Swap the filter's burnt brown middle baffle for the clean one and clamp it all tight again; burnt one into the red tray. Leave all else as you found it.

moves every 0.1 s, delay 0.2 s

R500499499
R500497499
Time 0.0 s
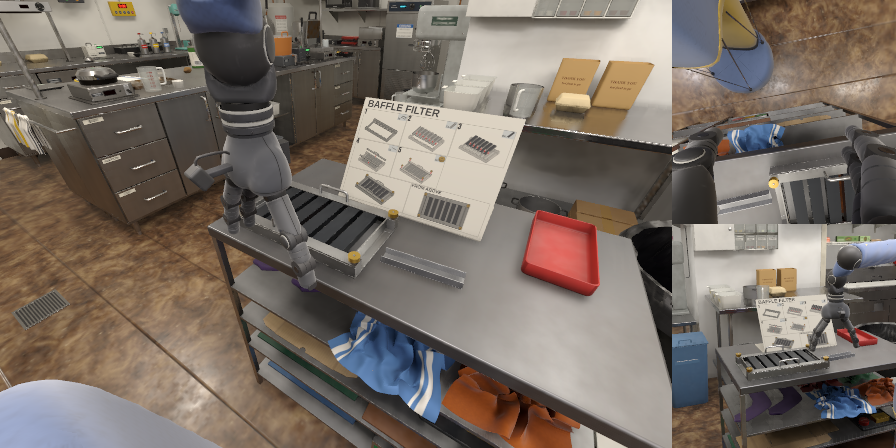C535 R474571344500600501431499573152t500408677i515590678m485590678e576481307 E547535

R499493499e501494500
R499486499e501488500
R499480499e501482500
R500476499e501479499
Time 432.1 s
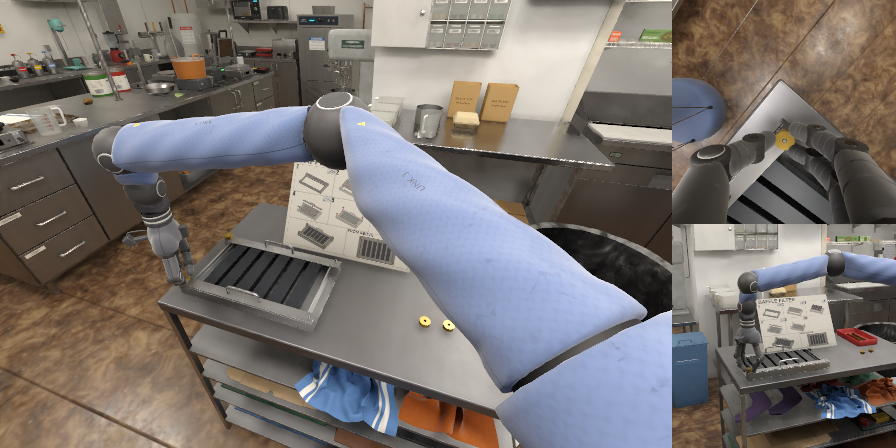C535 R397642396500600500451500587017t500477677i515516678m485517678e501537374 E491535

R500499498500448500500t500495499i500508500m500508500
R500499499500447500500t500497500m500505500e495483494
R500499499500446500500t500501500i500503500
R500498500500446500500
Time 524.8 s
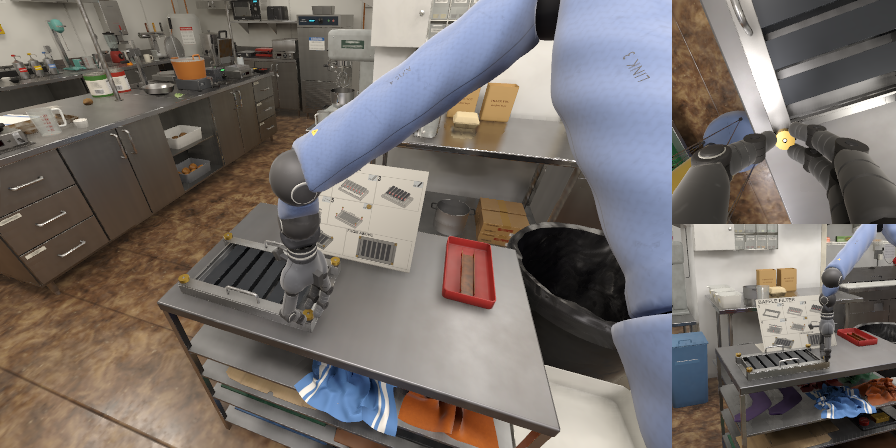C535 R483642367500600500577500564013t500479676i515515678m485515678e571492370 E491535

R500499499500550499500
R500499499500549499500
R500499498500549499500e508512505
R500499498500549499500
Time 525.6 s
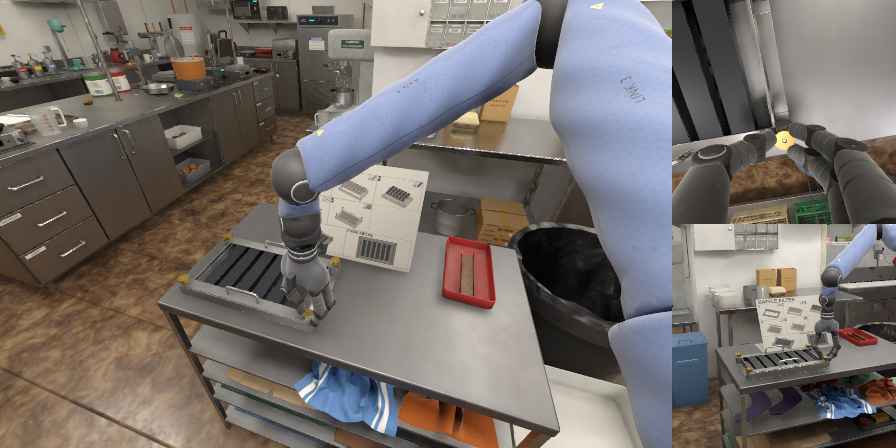C535 R483642367500600500573500432013t500479677i515515677m485515678e576501373 E491535

R500499498500550499500
R499498498500550499500
R499499498500549499500e505512504
R499499498500549499500
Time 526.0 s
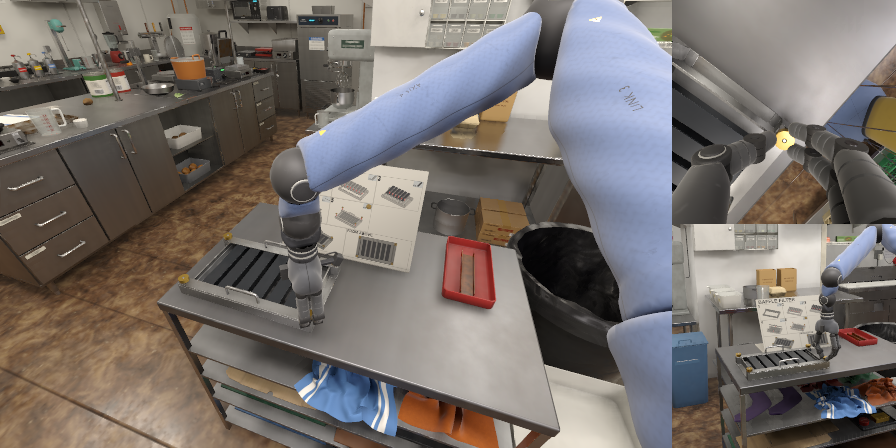C535 R483642367500600500510500400013t500479677i515515678m485515678e579505375 E491535

R499498497500549499500e503510503
R499499498500550499500
R499499498500550499500e504510503
R499498498500549500500
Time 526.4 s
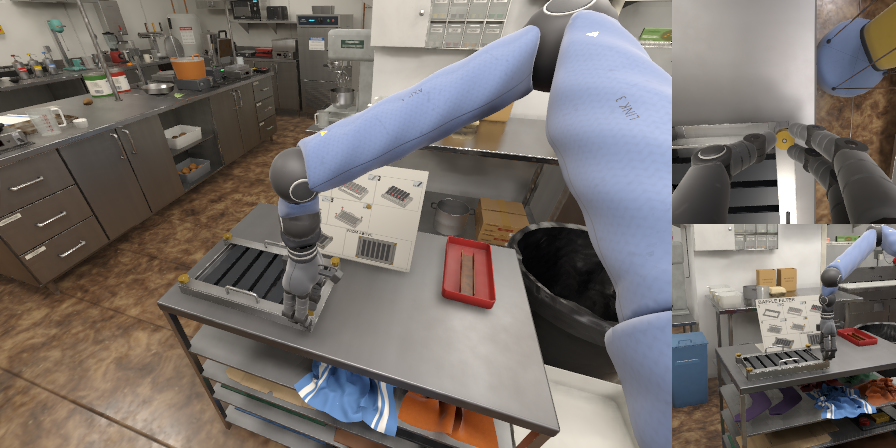C535 R483642367500600500442500419013t500479677i515515678m485515678e580509376 E491535

R498499498500550500500
R498499498500550500500e505511503
R498498498500549499500
R498498498500549499500
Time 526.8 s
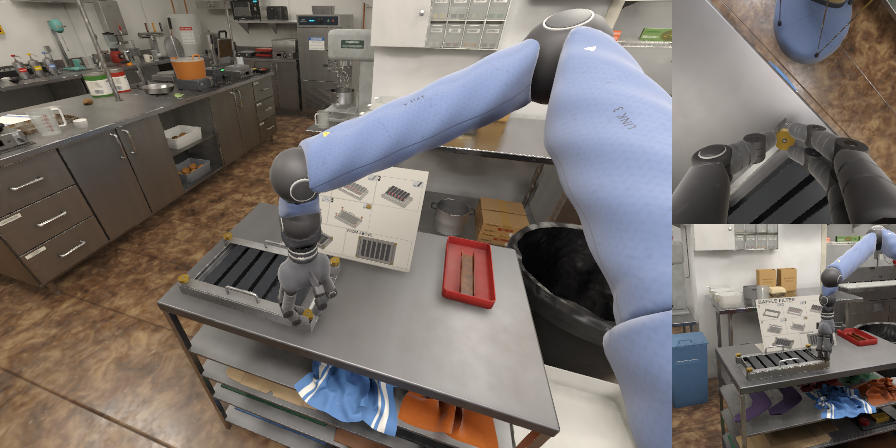C535 R483642367500600500403500477013t500479677i515515678m485515678e581513377 E491535

R498499498500550500500e505511502
R498499499500550500500
R498498499500550500500
R498498499500549500500e504509501
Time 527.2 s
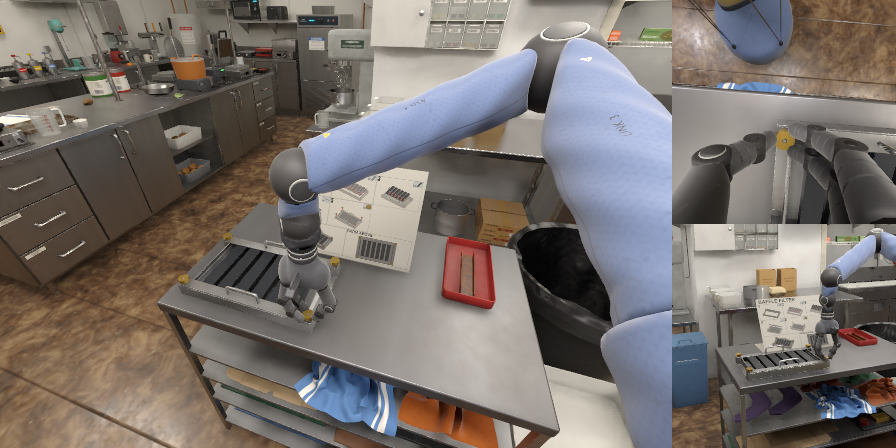C535 R483642367500600500412500547013t500479677i515515678m485515678e582517378 E491535

R498499499500543500500
R498498499500525499500
R499498499500509500500
hold
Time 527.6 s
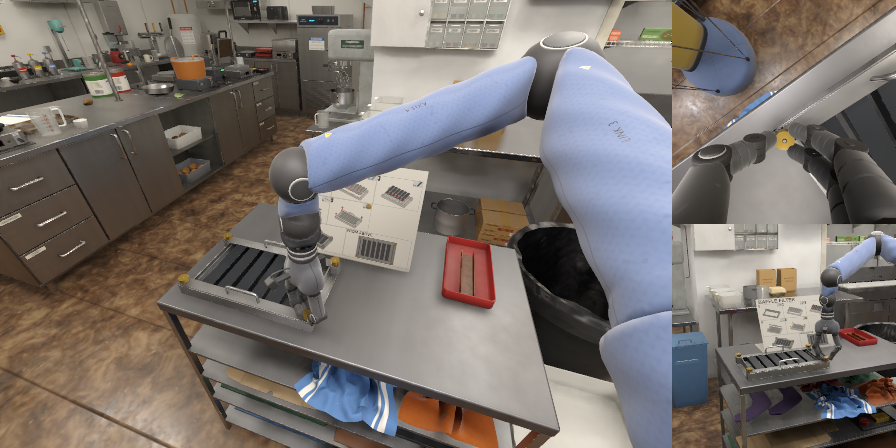C535 R483642367500600500450500587013t500479677i515515678m485515678e583519378 E491535

hold
R498499499500497500500t500508497i500495498m500495498
R498499499500492500500t500502500i500499500m500499500
R499498499500476500500t500499500i500501500m500501500
